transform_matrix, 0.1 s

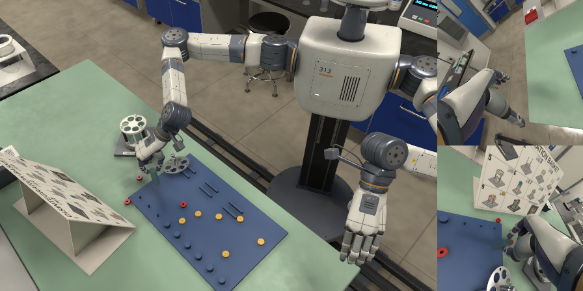R 503 -504 101, 4 -4 -100, 64 -77 5, 9, tips 15 29 124, 16 63 125, 7 44 66, -10 41 58, -21 40 53. L 609 112 230, 0 0 -100, -100 0 0, 96, tips 15 12 123, 21 -106 124, 4 -106 125, -13 -107 122, -28 -104 102. Base. Camera 1084 14 1008, -61 -28 -74, -37 93 -6
right matrix: 0.770 0.637 0.035 0.503 0.638 -0.769 -0.038 -0.504 0.003 0.052 -0.999 0.101; gripper: 0.009; thumb: 0.015 0.029 0.124; index: 0.016 0.063 0.125; middle: 0.007 0.044 0.066; ring: -0.010 0.041 0.058; little: -0.021 0.040 0.053
left matrix: 0.001 -1.000 -0.001 0.609 -1.000 -0.001 0.000 0.112 0.000 0.001 -1.000 0.230; gripper: 0.096; thumb: 0.015 0.012 0.123; index: 0.021 -0.106 0.124; middle: 0.004 -0.106 0.125; ring: -0.013 -0.107 0.122; little: -0.028 -0.104 0.102
base: 0.000 0.000 0.000

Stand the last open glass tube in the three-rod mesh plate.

right matrix: 0.770 0.637 0.036 0.498 0.638 -0.769 -0.039 -0.510 0.003 0.053 -0.999 0.138; gripper: 0.000; thumb: 0.016 0.041 0.121; index: 0.017 0.050 0.121; middle: 0.007 0.044 0.064; little: -0.021 0.041 0.052
left matrix: 0.001 -1.000 -0.001 0.608 -1.000 -0.001 0.000 0.112 0.000 0.001 -1.000 0.230
